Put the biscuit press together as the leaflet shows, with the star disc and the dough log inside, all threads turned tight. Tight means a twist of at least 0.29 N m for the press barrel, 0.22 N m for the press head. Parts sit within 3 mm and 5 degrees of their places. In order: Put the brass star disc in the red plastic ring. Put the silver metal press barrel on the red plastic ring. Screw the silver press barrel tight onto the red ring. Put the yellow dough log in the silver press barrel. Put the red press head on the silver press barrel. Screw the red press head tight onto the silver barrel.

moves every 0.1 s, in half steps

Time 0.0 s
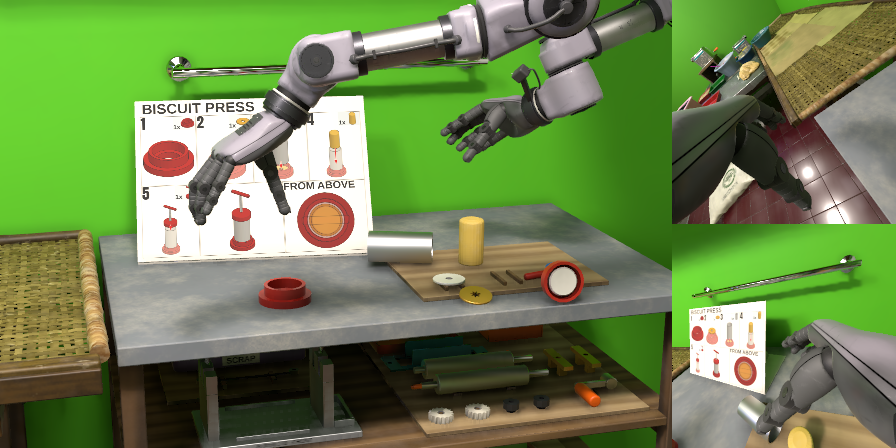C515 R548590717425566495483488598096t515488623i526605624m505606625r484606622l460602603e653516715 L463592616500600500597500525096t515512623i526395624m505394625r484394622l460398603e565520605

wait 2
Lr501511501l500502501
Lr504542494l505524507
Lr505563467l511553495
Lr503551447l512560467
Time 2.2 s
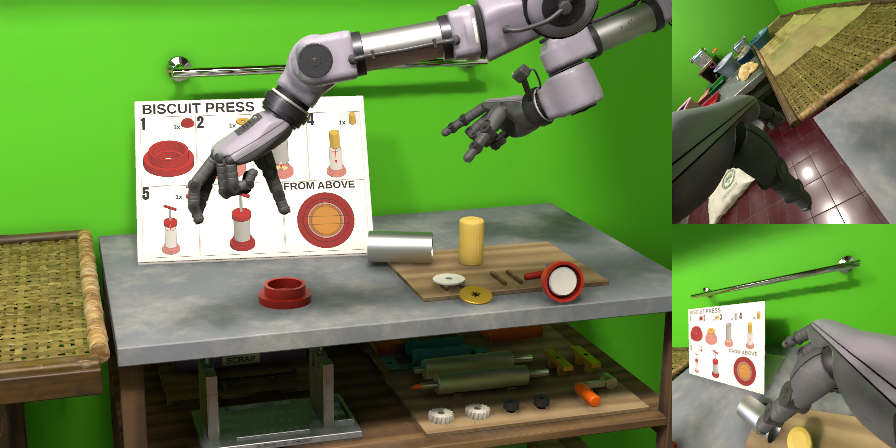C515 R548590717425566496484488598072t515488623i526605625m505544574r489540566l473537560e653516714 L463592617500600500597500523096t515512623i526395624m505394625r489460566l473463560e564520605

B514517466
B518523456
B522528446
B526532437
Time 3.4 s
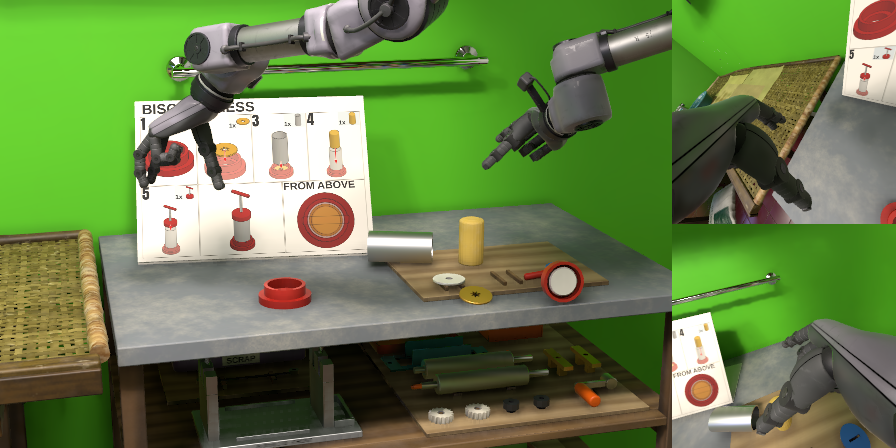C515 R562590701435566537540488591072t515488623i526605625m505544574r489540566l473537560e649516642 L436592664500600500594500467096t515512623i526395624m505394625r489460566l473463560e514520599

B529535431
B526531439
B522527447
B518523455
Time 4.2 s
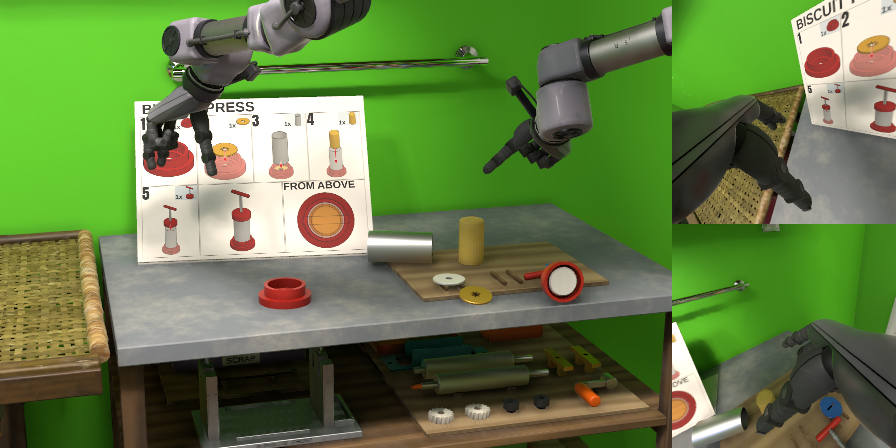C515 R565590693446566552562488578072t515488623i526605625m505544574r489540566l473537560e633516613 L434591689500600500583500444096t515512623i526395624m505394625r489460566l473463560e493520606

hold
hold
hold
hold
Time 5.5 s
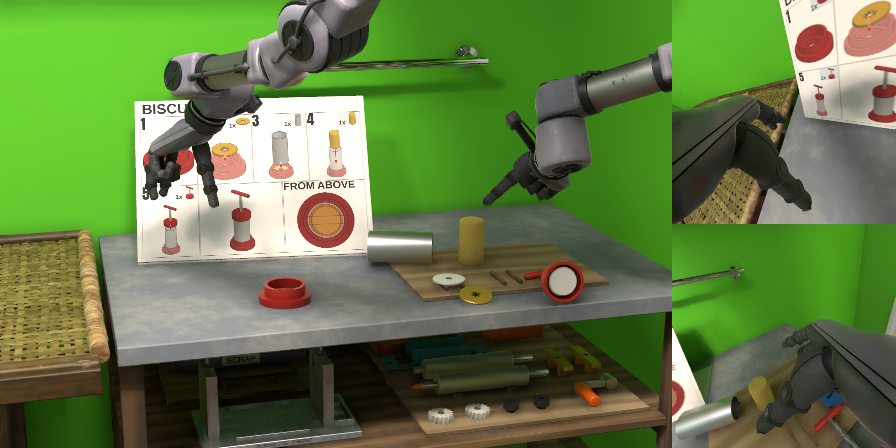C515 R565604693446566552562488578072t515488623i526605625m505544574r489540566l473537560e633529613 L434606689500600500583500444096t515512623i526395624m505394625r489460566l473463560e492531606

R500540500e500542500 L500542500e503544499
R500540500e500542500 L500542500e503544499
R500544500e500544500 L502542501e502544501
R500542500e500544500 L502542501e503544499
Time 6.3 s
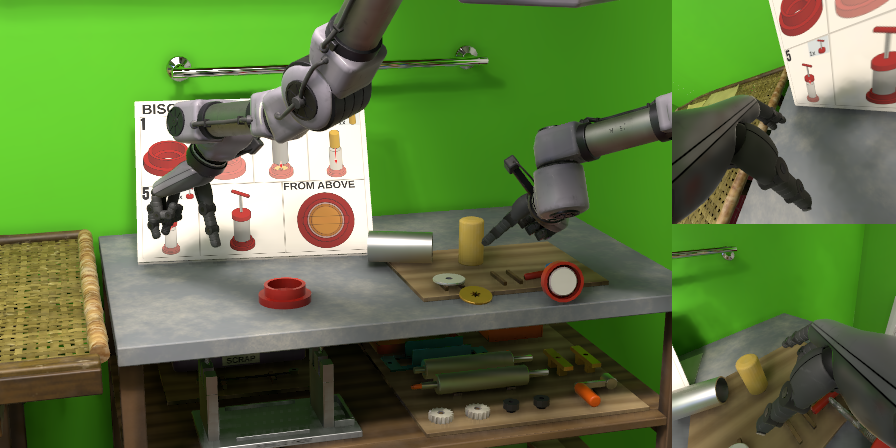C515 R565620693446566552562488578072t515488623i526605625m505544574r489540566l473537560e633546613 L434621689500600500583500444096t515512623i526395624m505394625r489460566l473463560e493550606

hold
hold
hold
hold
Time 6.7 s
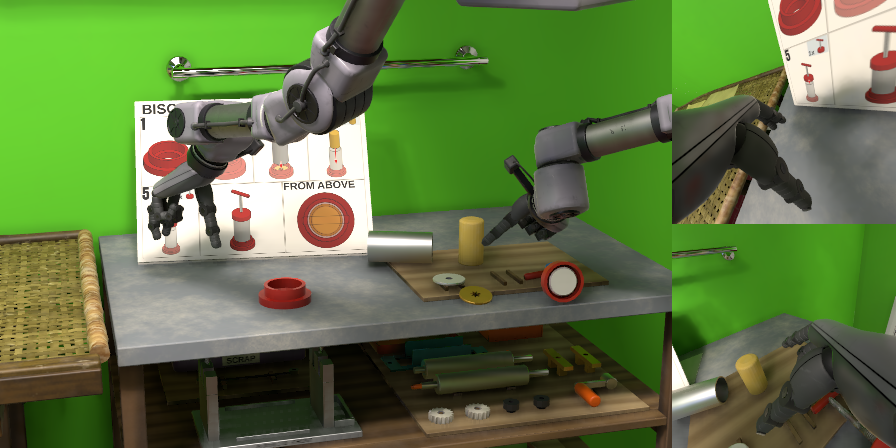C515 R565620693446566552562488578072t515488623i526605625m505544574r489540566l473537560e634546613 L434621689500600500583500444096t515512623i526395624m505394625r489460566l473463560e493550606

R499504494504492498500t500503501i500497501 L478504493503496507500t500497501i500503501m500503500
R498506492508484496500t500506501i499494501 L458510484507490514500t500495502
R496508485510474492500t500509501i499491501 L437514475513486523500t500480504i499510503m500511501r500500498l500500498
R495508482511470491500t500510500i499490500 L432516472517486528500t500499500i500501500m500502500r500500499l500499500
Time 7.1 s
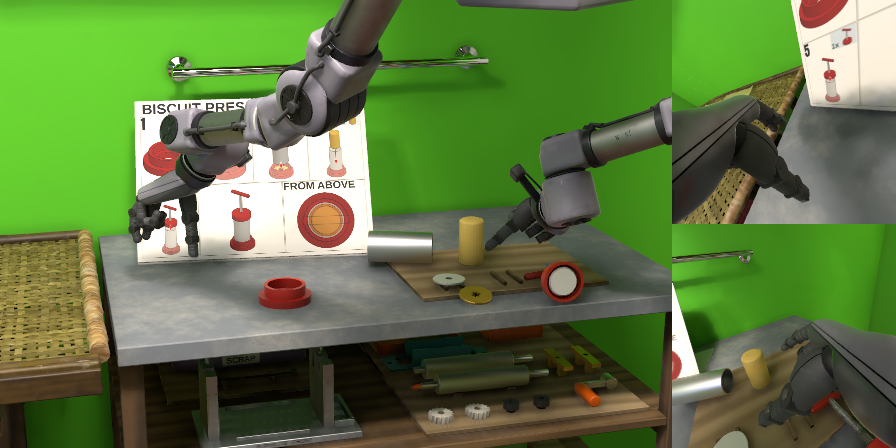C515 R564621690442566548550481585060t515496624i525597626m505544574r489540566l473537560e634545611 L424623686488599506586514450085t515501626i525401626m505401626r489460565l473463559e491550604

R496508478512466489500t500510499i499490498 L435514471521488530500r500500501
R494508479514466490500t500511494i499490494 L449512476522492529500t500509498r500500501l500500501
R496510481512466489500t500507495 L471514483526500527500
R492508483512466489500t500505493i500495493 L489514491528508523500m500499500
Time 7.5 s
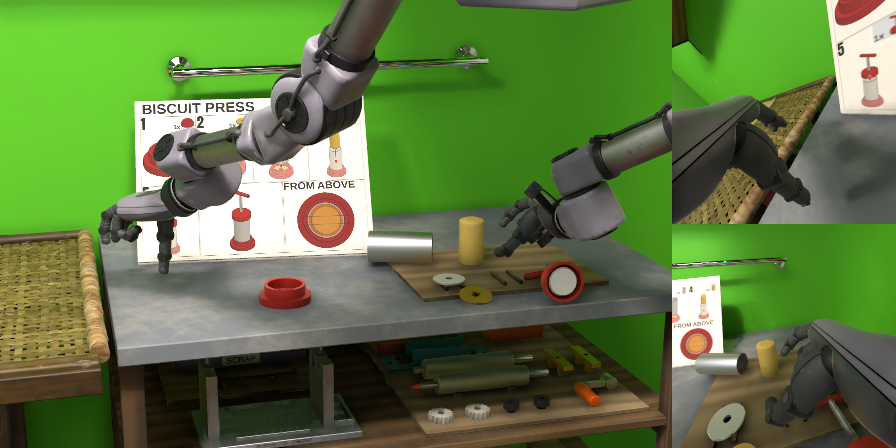C515 R563623686437567539526470592042t515508619i524585620m505544574r489540566l473537560e634543609 L414626682469592522582538457094t515509624i525402627m505398625r489460566l473462560e490552600

R492506483511466491500t500505499i500496500 L507512497531512515500
R491506484511466488500t501516498i499485497m500500498r500500498l500500498 L516510501532516509500
R491504484511466488500t500502499i500499499m500499500r500499500l500500499 L522506503528518504500
R490504486509466487500t500509498i499492497m500500498r500500499l500500499 L523506501524518499500
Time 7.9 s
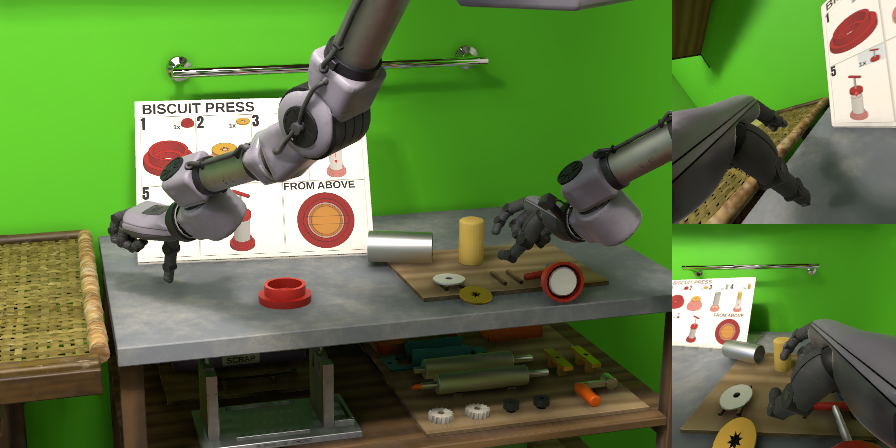C515 R561624682434570528500462593028t516517617i523576617m505543573r489540565l473538558e634542608 L418627683467584544575551458094t515509624i525402627m505398625r489460566l473462560e492556596

R488504485510466485500t500514497i499487496m500500497r500500497l500500498 L520504499523516498500
R487502487510466485500t500494499i501506499m500500501r500500501l500500501 L518504495521516497500
R487500487508468484500t500494501i501506500m500500501r500500501l500500501 L519504493519518496500
R488500489508470484500t500494495i501505495m500500503r500500503l500500502 L517502492517520492500
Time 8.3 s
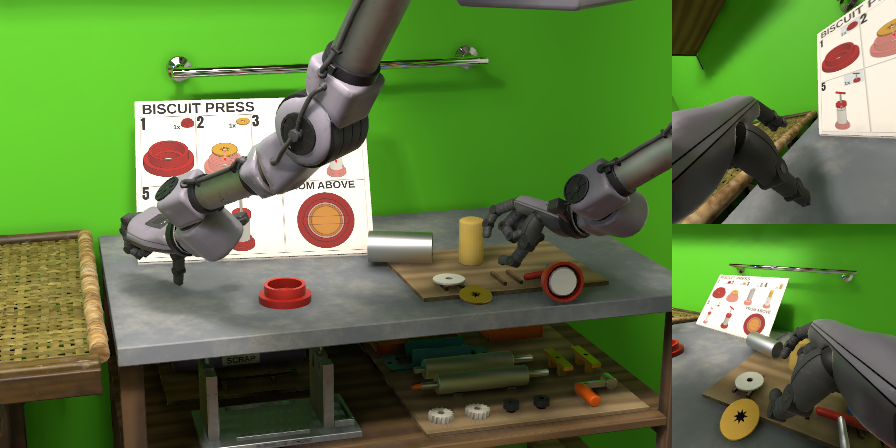C515 R559625679437576517473459587029t516516616i523577616m505543573r489540565l473537559e634542608 L422628683476577559571556457094t515509624i525402627m505398625r489460566l473462560e491558591

R488500492508468484500t500500493i500499493 L521500490517524489500
R487500494507468483500t500496496i501503498 L525500488518528488500
R486500493508468481500t500492503i501508505 L530504484513530487500
R484500492508468481500 L530502484510532485500
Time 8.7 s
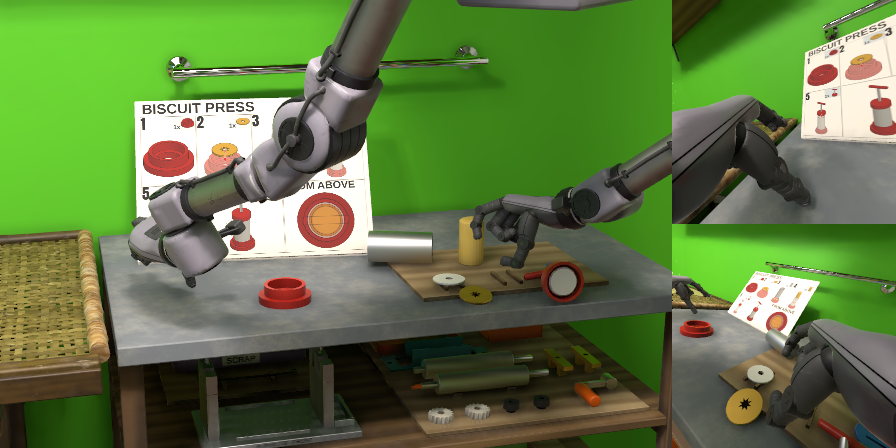C515 R556625677445583508449459576035t516512613i524581615m505543574r489540566l473538559e636543611 L428628680496571570566555448094t515509624i525402627m505398625r489460566l473462560e491559588

R484500494511468481500 L533504486502534482500
R486500496511470481500 L534506489498534482500
R486500493511470481500 L535506487493532481500
R487500491511470481500 L533506483492532480500
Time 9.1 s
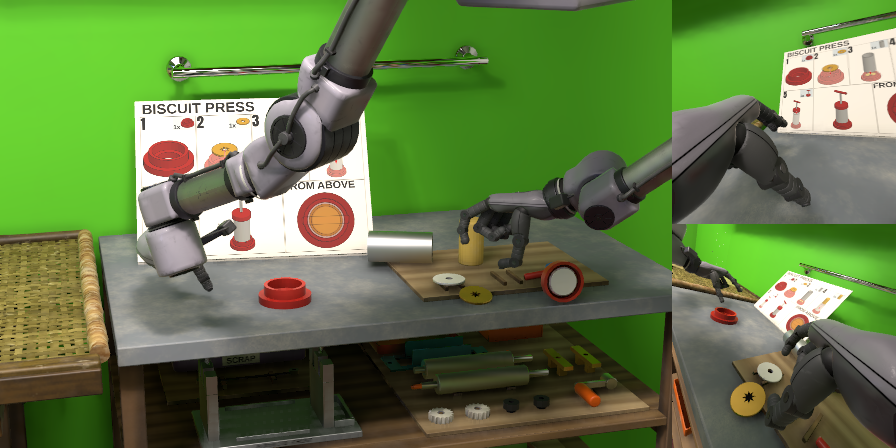C515 R553626675457590503429464560038t516510615i524582616m505543574r489540566l473538559e638544616 L436629677521571567558545433094t515509624i525402627m505398625r489460566l473462560e488559587

R489500491512468479500 L537508481487530479500
R489502491513468480500 L534506482486528478500
R489502491512470482500 L537506481484526477500
R491504492511472483500 L537504481481526478500
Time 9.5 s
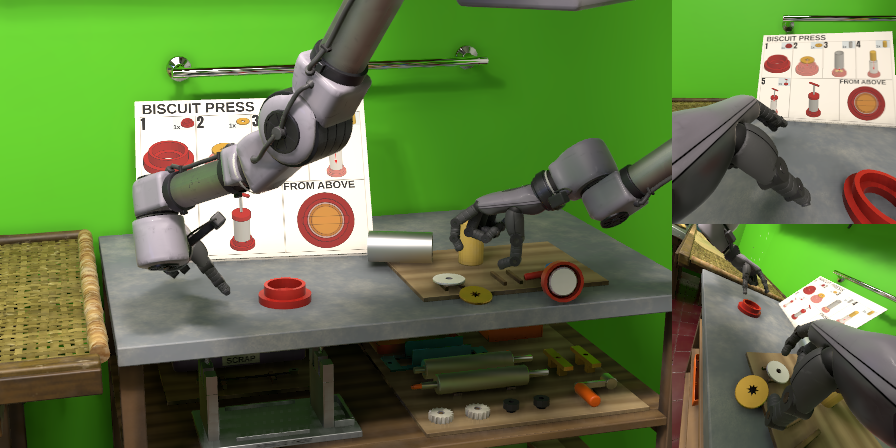C515 R552626673470595504413471539038t516510615i524582616m505543574r489540566l473538559e642544624 L445631672545573552549529418094t515509624i525402627m505398625r489460566l473462560e486557588

R491504492513472484500 L539502481481526478500
R493504493513472484500 L540500483480524480500
R494504491513472484500 L541498482477522480500
R496506492514472483500 L543498483476520479500
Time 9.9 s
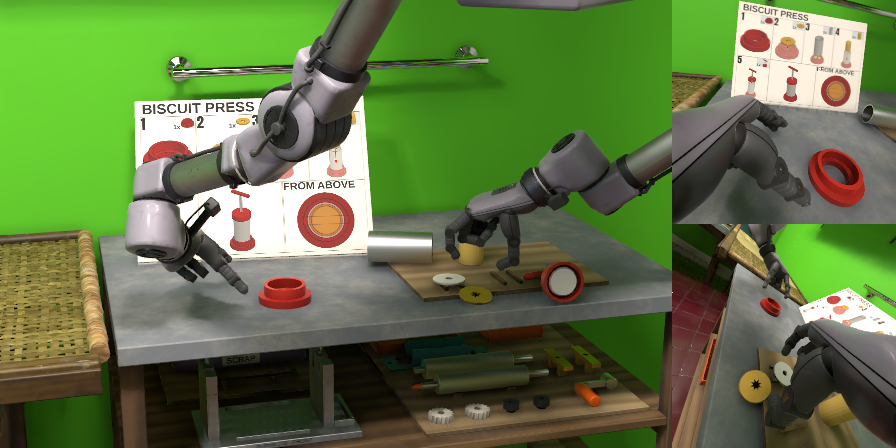C515 R551628672480598509404479519038t516510615i524582616m505543574r489540566l473538559e645545635 L454631668563571532538509408094t515509624i525402627m505398625r489460566l473462560e486556590

R495506489514472483500 L536498486479516481500
R493504488515470481500 L522496488484512487500
R496502488516472479500 L510496492492508494500
R498502492518474481500 L504498498497504498500
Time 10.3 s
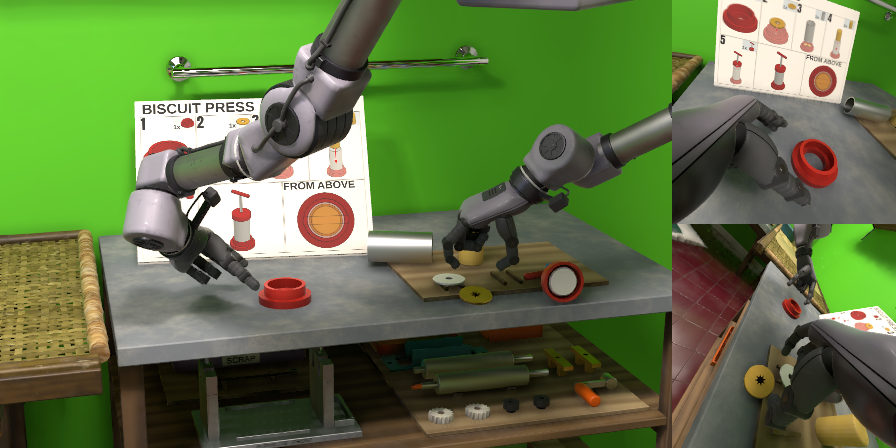C515 R551629670492598519400492498038t516510615i524582616m505543574r489540566l473538559e646545645 L459630665570568520531497405094t515509624i525402627m505398625r489460566l473462560e487555592

R499510497512484486500
R500520500506492492500
R501516498
R501506498
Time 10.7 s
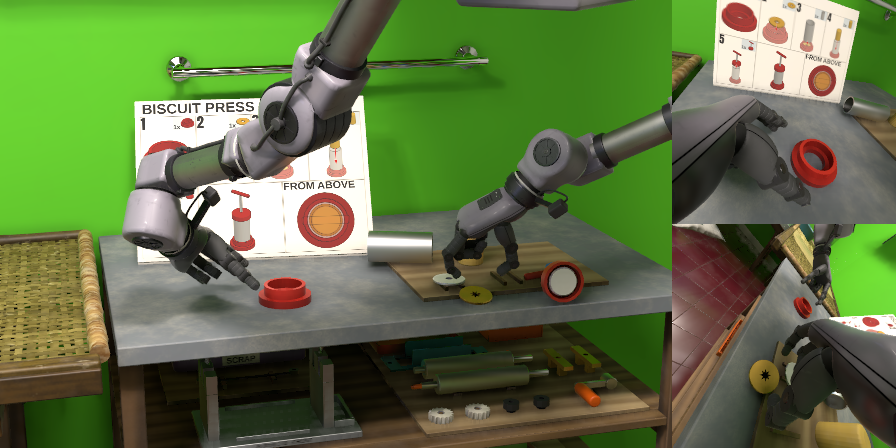C515 R551632670496597523400497492038t516510615i524582616m505543574r489540566l473538559e644547644 L459630665570568520531497405094t515509624i525402627m505398625r489460566l473462560e486555593

R500500500
hold
hold
hold
R494514501499500502500
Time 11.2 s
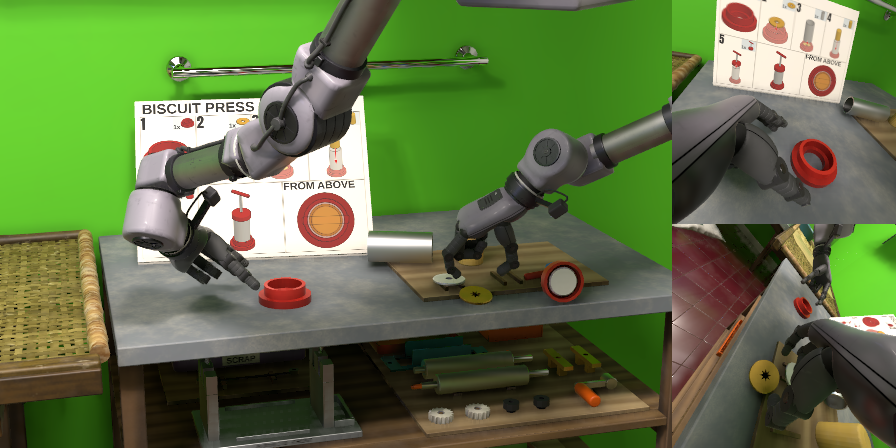C515 R551632670495597523400497492038t516510615i524582616m505543574r489540566l473538559e644547644 L459630665570568520531497405094t515509624i525402627m505398625r489460566l473462560e486555593

R492530502497500501500
R493536500
R498532499
R501526498
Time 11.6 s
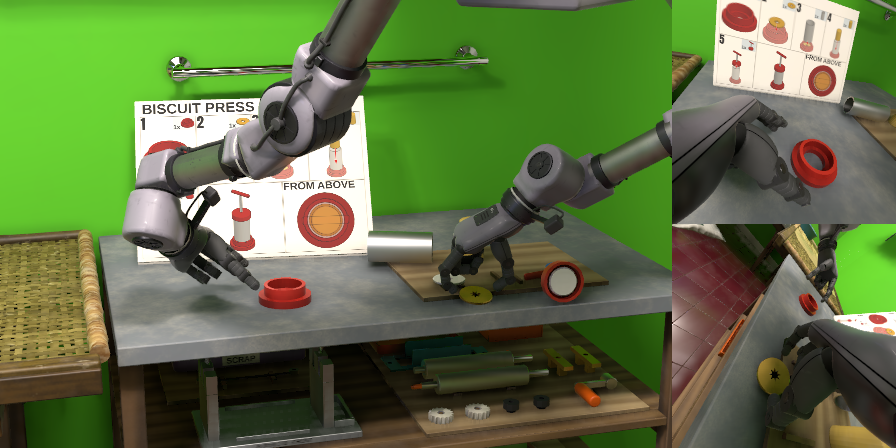C515 R550639670495598521400497492038t516510615i524582616m505543574r489540566l473538559e640550641 L459630665570568520531497405094t515509624i525402627m505398625r489460566l473462560e486555593

R501518498
R500510500
hold
hold
hold
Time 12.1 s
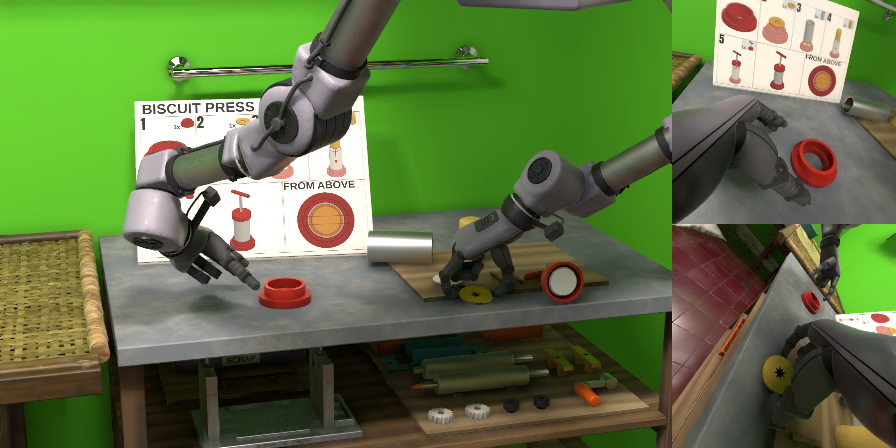C515 R550641670495598522400497492038t516510615i524582616m505543574r489540566l473538559e639551640 L459630665570568520531497405094t515509624i525402627m505398625r489460566l473462560e486555593

R500504500t500504495i500496495
R500508500t500507493i500493493
R500510500t499510494i499491494
R500508500t500511497i499490498
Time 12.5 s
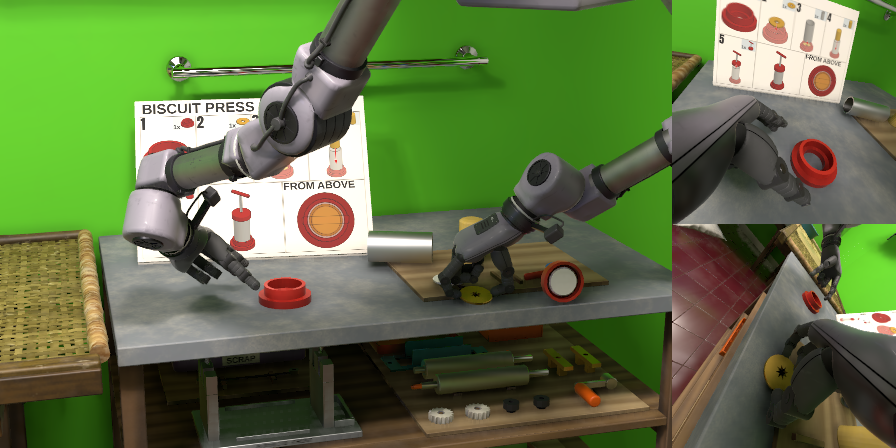C515 R550642670495598521400497492029t515516609i524576610m505543574r489540566l473538559e638552639 L459630665570568520531497405094t515509624i525402627m505398625r489460566l473462560e486555593

Rt500500501i500500501r500500499
Rt501502501i500497500m500500498r500500498l500500499
Rt502503501m500500497r500500497l500500497
Rt501505500i499495498m500500497r500500497
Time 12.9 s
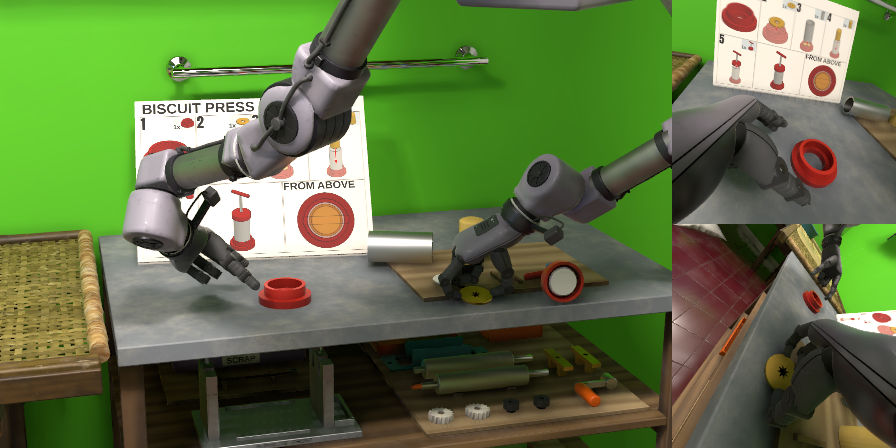C515 R550642670495598522400497492030t515515609i524577610m505544572r489540564l473538558e638552639 L459630665570568520531497405094t515509624i525402627m505398625r489460566l473462560e486555593

R500500500t501506499m500500497r500500497
R500498500t501507499i500494498m500500497r500500497l500500498
R500498500t501508498i499493498m500500497r500500497l500500498
R500496500
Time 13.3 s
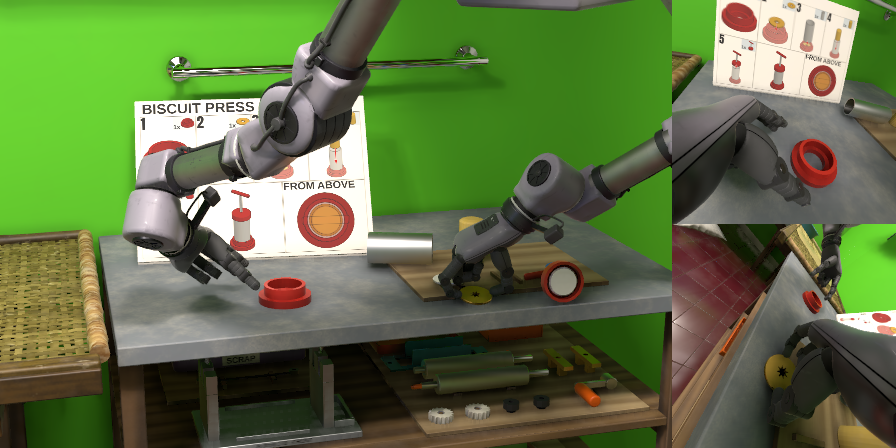C515 R550642670495598522400497492028t515516609i524576610m505544569r489540560l473538555e638552639 L459630665570568520531497405094t515509624i525402627m505398625r489460566l473462560e486555593

R500492500t501504499i500496499m500500497r500501498l500501498
R500490500
R499484502
R500480500t500507499i499493498m500501498r500501499l500501499
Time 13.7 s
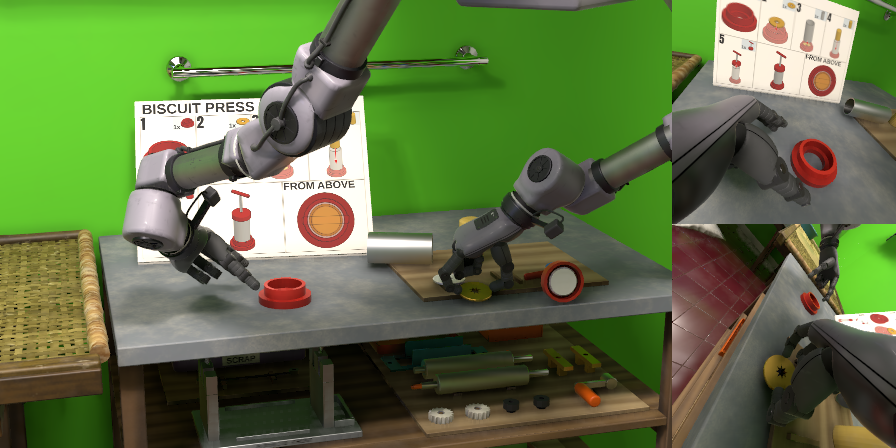C515 R550639670495598522400497492028t516517609i524576610m505544566r488541559l473538553e639551640 L459630665570568520531497405094t515509624i525402627m505398625r489460566l473462560e486555593

R500476500
R500474500t500508499i499492498m500501498r500501498l500501498
R500482500
hold
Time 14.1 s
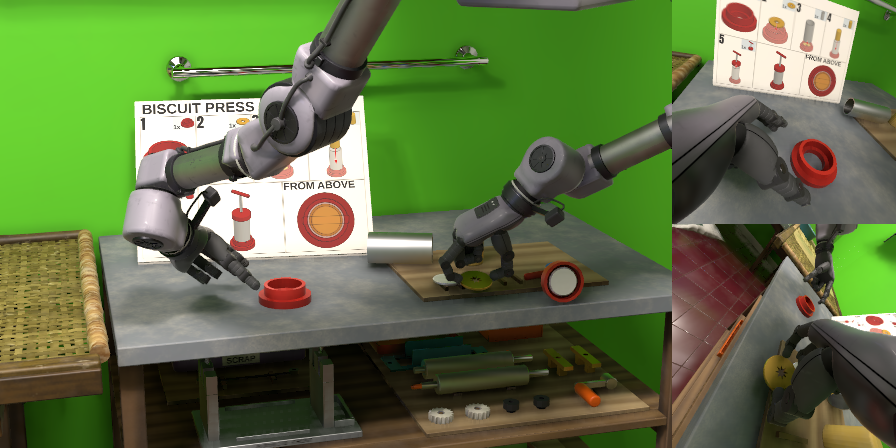C515 R550635670495598522400497492028t515517609i524575610m505545564r488542557l472540551e642549642 L459630665570568520531497405094t515509624i525402627m505398625r489460566l473462560e486555593

hold
hold
R487500501491496499500t501508498m500500499r500501499l500501499
R473500501483492496500
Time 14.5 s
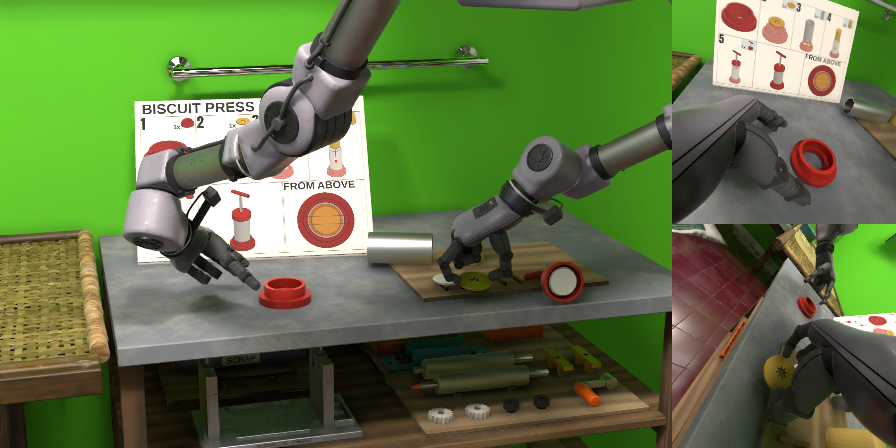C515 R548635669496598517400497491028t515517609i524575610m505545563r488543556l472540551e641550643 L459630665570568520531497405094t515509624i525402627m505398625r489460566l473462560e486555593

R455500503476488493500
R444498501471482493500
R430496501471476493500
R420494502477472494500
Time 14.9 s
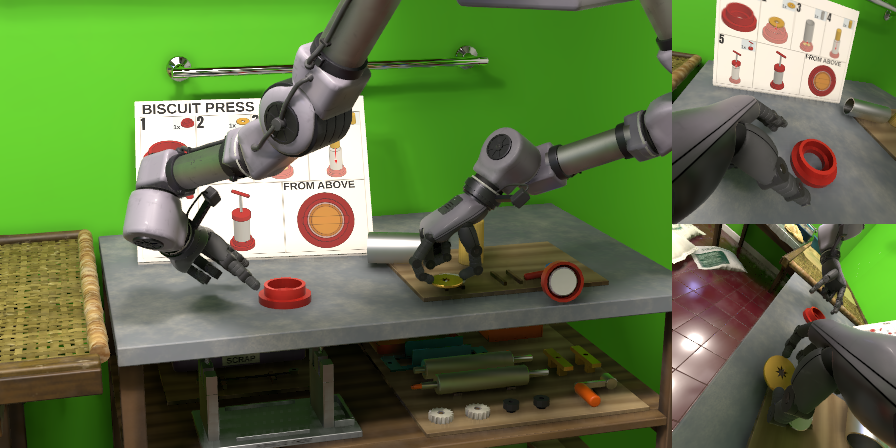C515 R536635669500600499403499477028t515517609i523575610m505545563r488543556l472541550e630558650 L459630665570568520531497405094t515509624i525402627m505398625r489460566l473462560e486555593

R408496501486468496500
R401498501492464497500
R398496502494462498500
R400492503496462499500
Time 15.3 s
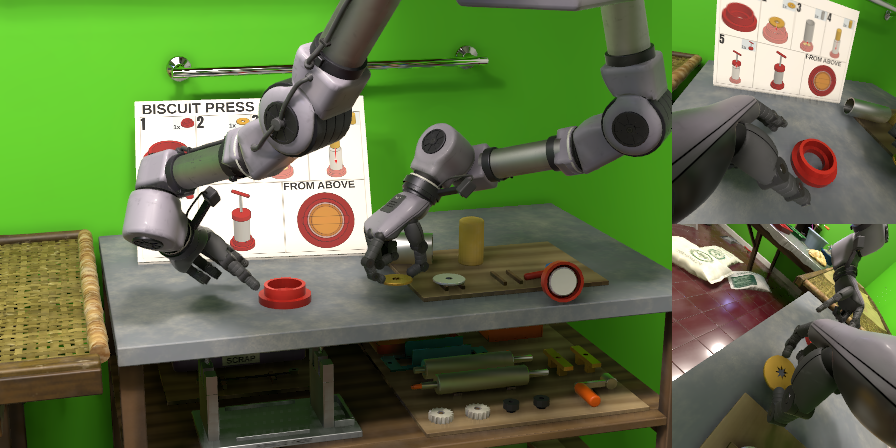C515 R515635669503600493412499452028t515517609i523575610m505545563r488543556l472541550e607568654 L459630665570568520531497405094t515509624i525402627m505398625r489460566l473462560e486555593

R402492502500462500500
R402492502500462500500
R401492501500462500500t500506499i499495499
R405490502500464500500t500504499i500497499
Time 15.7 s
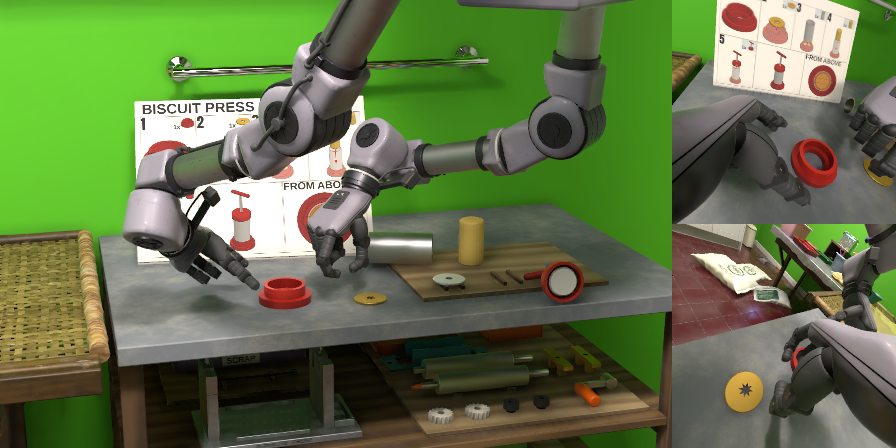C515 R495633670504600494429499430015t516526607i523567608m505545563r488543556l472541550e581571659 L459630665570568520531497405094t515509624i525402627m505398625r489460566l473462560e486555593

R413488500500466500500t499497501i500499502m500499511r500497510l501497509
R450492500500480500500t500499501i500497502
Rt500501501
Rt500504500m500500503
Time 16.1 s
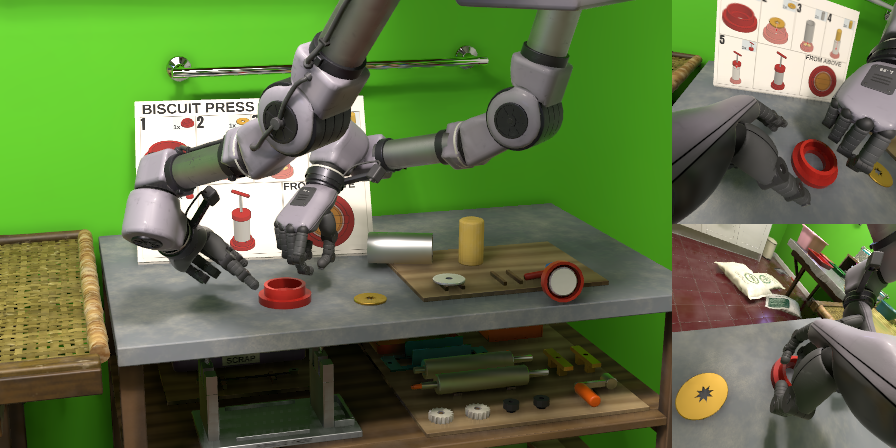C515 R486632670505600494438499422012t516526608i522564610m505544574r489540565l473537559e566568663 L459630665570568520531497405094t515509624i525402627m505398625r489460566l473462560e486555593

Rt500501500
Rt500503499i500497499m500500499r500500499l500500499
R500498500500500500500t500499500i500503500m500500501r500500501l500500501
R506492499500498500500t500495500i501507500m500500501
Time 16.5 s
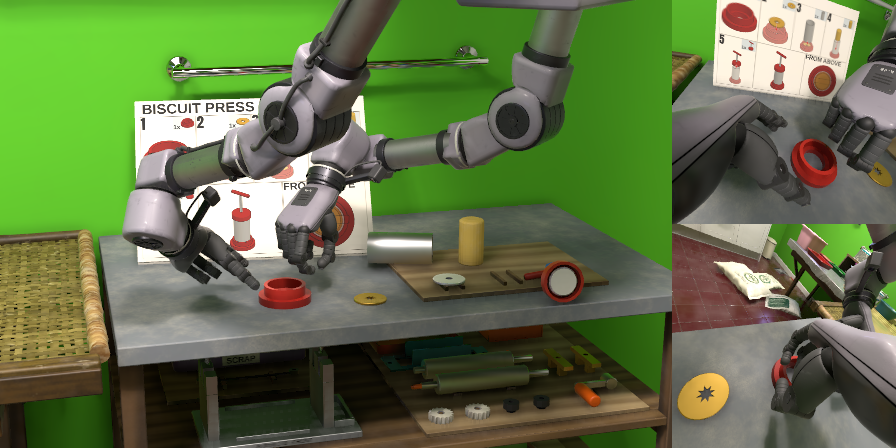C515 R486631670505600494438499422011t516528608i522564609m505543574r489540566l473537559e566568662 L459630665570568520531497405094t515509624i525402627m505398625r489460566l473462560e486555593

R516484498502494501500t499490502i501511500m500500501r500500501l500500501
R542486499503488502500t500489501i501511500
R570496496504480505500t500489504i501511504
R587502495506474506500t500491506i501510507
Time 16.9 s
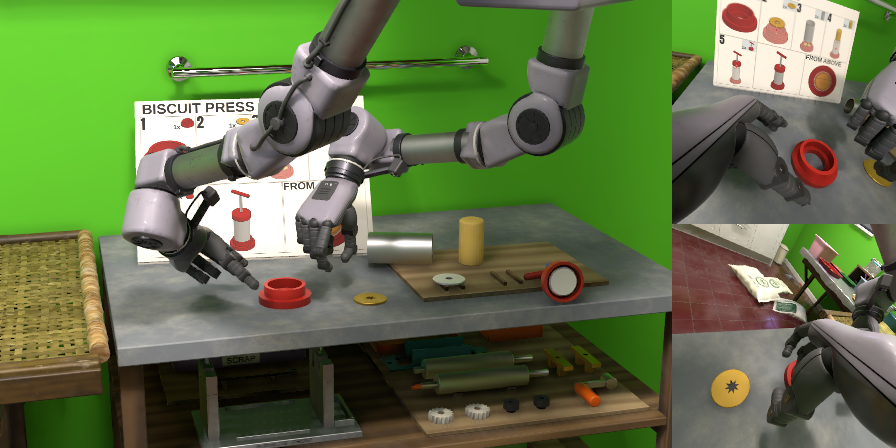C515 R497629669503600497447499415031t515515611i524578612m505543575r489540566l473537560e574570661 L459630665570568520531497405094t515509624i525402627m505398625r489460566l473462560e486555593

R584504496506474506500
R557512497504482505500
R527520499502490501500i500500501
R507516500
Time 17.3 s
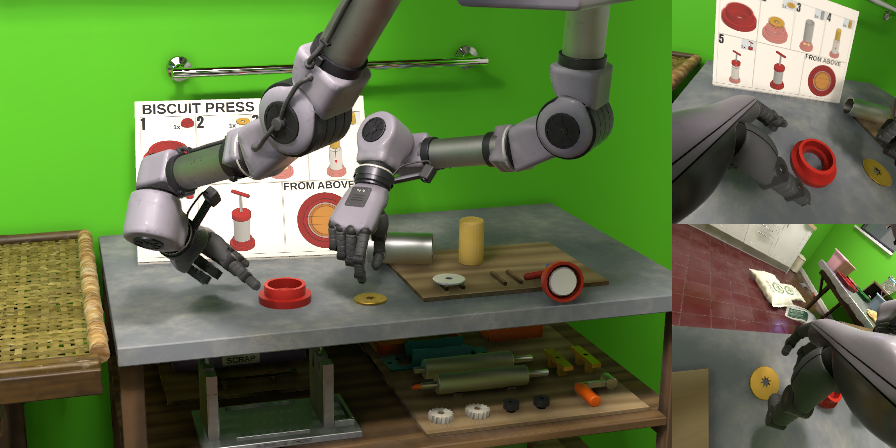C515 R507632669500600500457500410038t515511615i524583616m505543575r489540566l473537560e584571660 L459630665570568520531497405094t515509624i525402627m505398625r489460566l473462560e486555593

hold
R500502500
hold
hold
L500500500
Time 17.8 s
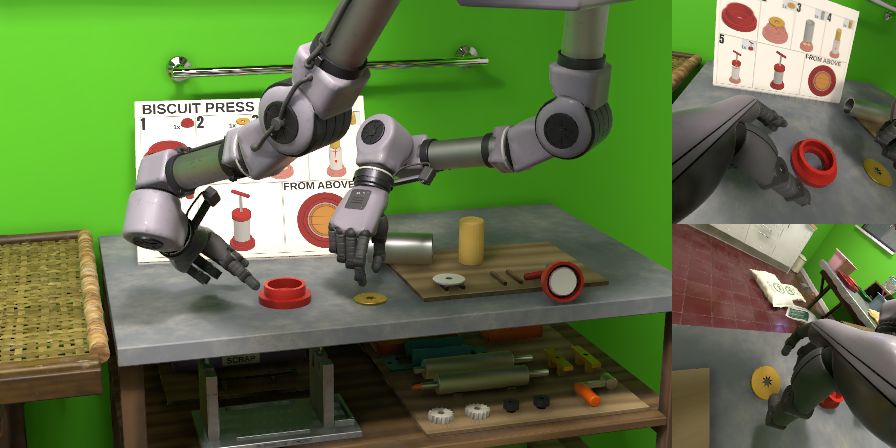C515 R507633669501600500457500410037t515511615i524582617m505543575r489540566l473537560e584571660 L459630665570568520531497405094t515509624i525402627m505398625r489460566l473462560e486555593

R499508502
R501526503
R502536501501500503500
R503538499
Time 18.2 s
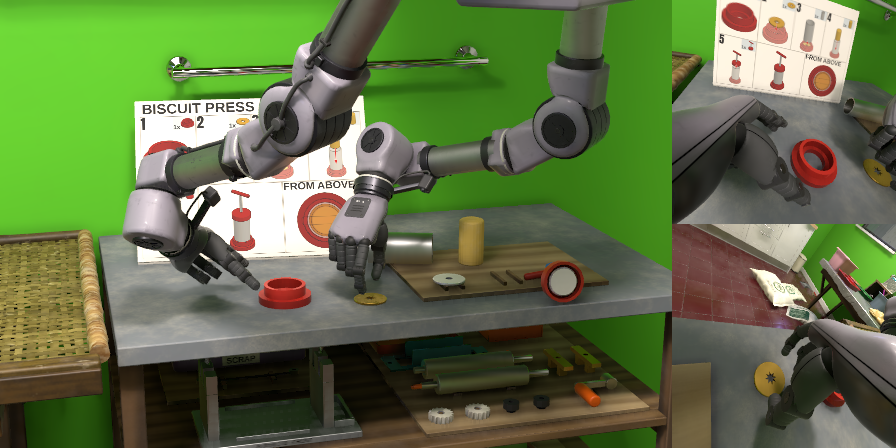C515 R507637669500600500457500410037t515511615i524582617m505543575r489540566l473537560e583571660 L459630665570568520531497405094t515509624i525402627m505398625r489460566l473462560e486555593

R501530498
R500522500
R500514500
R500508500
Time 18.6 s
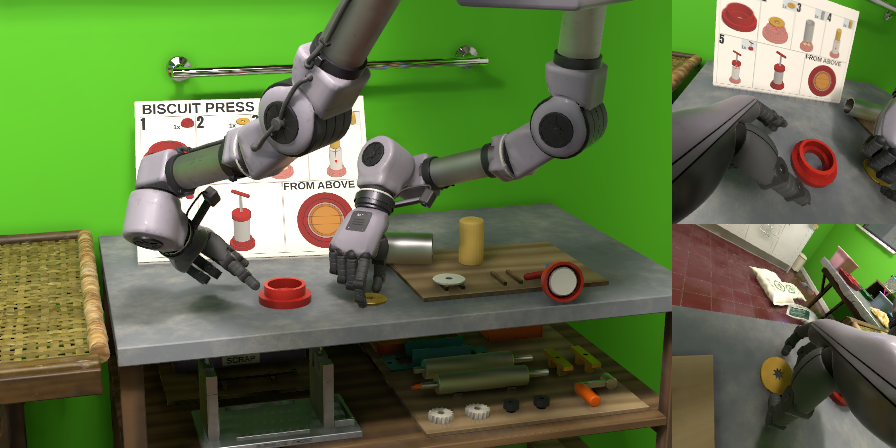C515 R507642669499600500457500410037t515511615i524582616m505543575r489540566l473537560e582570660 L459630665570568520531497405094t515509624i525402627m505398625r489460566l473462560e486555593

hold
hold
R500508500t500503496i500497496
R500510500t500507494i499493494
R500512500t500510494i499490494
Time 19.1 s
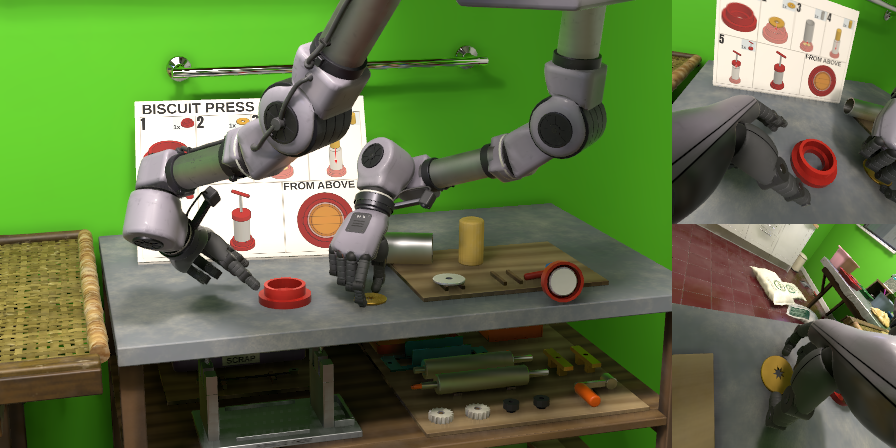C515 R507643669499600500457500410033t515513611i524579612m505543575r489540566l473537560e581571660 L459630665570568520531497405094t515509624i525402627m505398625r489460566l473462560e486555593

R501508498t500511497i499490497
Rt500499501i500501500
R501504498t501501501i500498500m500500498r500500499l500500499
Rt501502501m500500497r500500497l500500497
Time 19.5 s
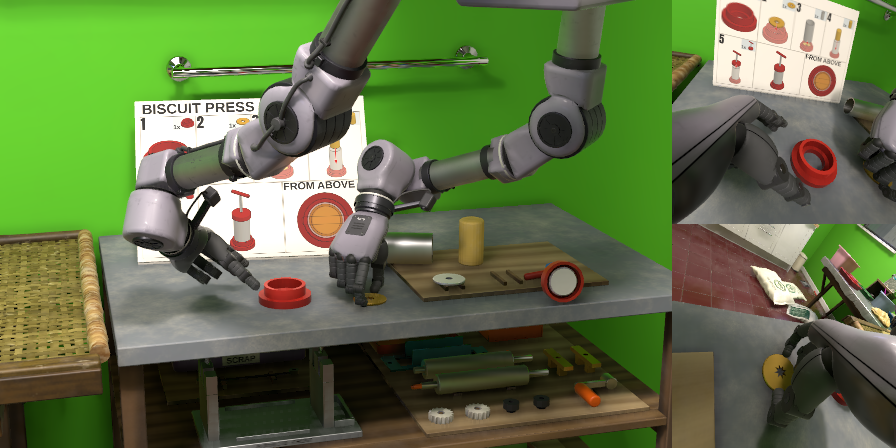C515 R507643669499600501457500410029t515516609i524576610m505544574r489540566l473537559e581570660 L459630665570568520531497405094t515509624i525402627m505398625r489460566l473462560e486555593

Rt501503500i500497499m500500497
Rt501504498i500496498m500500497r500500497l500500497
R501500498m500500497r500500497l500500498
R501498498m500500497l500501498
R502496501m500500497r500501498
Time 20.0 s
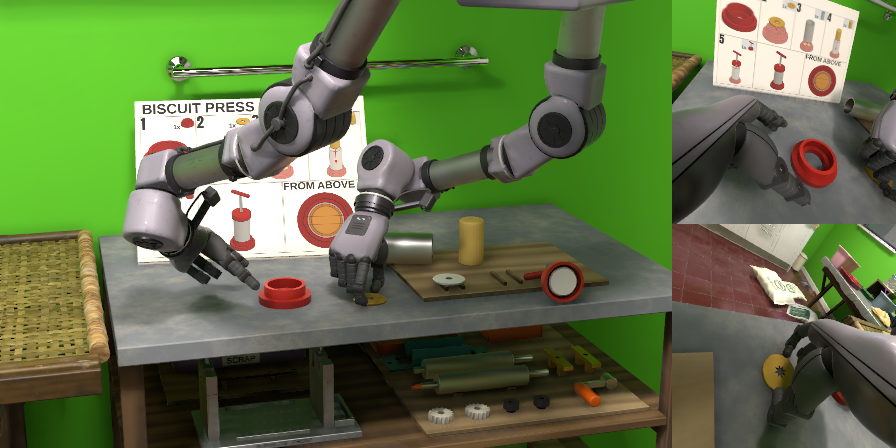C515 R507643669499600501457500410028t516516608i524576609m505544569r489540561l473538556e581571660 L459630665570568520531497405094t515509624i525402627m505398625r489460566l473462560e486555593

R500492500t500506499i499494499r500501498l500501498
R500488500t500507499m500500498r500501498
R500484500t500508499i499493499m500501497r500501498l500501498
R500480500
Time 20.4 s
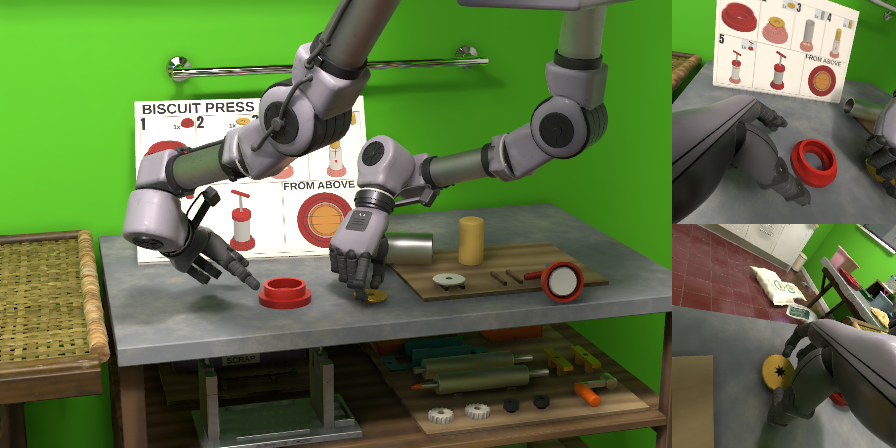C515 R507641669499600501457500410028t515517609i524576610m505544566r488541559l473539554e582571660 L459630665570568520531497405094t515509624i525402627m505398625r489460566l473462560e486555593

R500476500i499492498m500501497r500501498l500501498
R500474500
R500484500
R500494500t501508498m500500499r500501498l500501499
